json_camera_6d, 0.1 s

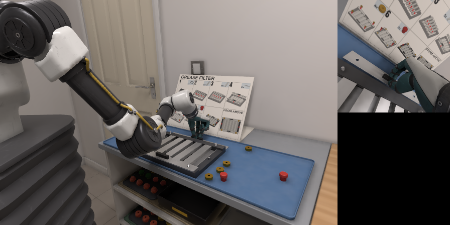R 129 107 978, 8 95 30, 64 -28 71, 7, tips 15 35 124, 23 57 125, 6 57 126, -10 40 63, -21 40 56. Base. Camera 1284, -7 -95 -30
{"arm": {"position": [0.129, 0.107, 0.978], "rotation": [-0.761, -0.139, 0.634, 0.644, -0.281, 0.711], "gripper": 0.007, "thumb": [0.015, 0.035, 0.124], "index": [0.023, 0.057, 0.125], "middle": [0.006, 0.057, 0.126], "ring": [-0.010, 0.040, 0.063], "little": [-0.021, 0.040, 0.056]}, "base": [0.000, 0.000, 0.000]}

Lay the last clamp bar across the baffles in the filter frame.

{"arm": {"position": [0.128, 0.093, 0.974], "rotation": [-0.760, -0.140, 0.634, 0.644, -0.282, 0.711], "gripper": 0.000, "thumb": [0.017, 0.053, 0.118], "index": [0.022, 0.049, 0.122], "middle": [0.006, 0.047, 0.121], "ring": [-0.010, 0.040, 0.060], "little": [-0.021, 0.040, 0.054]}, "base": [0.000, 0.000, 0.000]}
